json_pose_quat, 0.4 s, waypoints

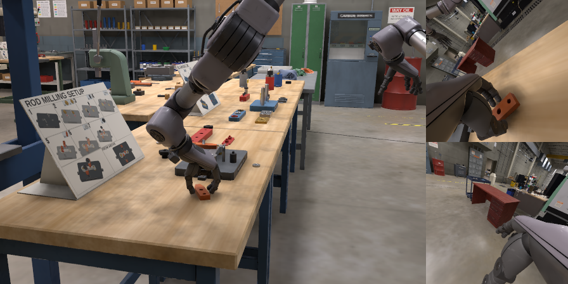R 419 -300 241, 34 -7 -94, -2 -100 7, 96, tips 15 -12 123, 26 105 124, 5 106 125, -16 106 122, -40 102 103. L 241 448 17, 25 -1 -97, 1 100 0, 36, tips 15 -21 124, 23 -74 125, 5 -72 125, -11 -40 66, -27 -38 59. Base. Camera -838 726 440, 93 -27 -25, -28 -96 0
{"right": {"position": [0.419, -0.300, 0.241], "rotation": [0.034, 0.985, -0.002, 0.170], "gripper": 0.096, "thumb": [0.015, -0.012, 0.123], "index": [0.026, 0.105, 0.124], "middle": [0.005, 0.106, 0.125], "ring": [-0.016, 0.106, 0.122], "little": [-0.040, 0.102, 0.103]}, "left": {"position": [0.241, 0.448, 0.017], "rotation": [0.128, 0.003, 0.992, -0.003], "gripper": 0.036, "thumb": [0.015, -0.021, 0.124], "index": [0.023, -0.074, 0.125], "middle": [0.005, -0.072, 0.125], "ring": [-0.011, -0.040, 0.066], "little": [-0.027, -0.038, 0.059]}, "base": [0.000, 0.000, 0.000]}

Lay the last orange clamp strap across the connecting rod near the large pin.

{"left": {"position": [0.241, 0.448, 0.016], "rotation": [0.129, 0.004, 0.992, 0.000], "gripper": 0.026, "thumb": [0.015, -0.026, 0.124], "index": [0.023, -0.068, 0.125], "middle": [0.005, -0.065, 0.125]}}
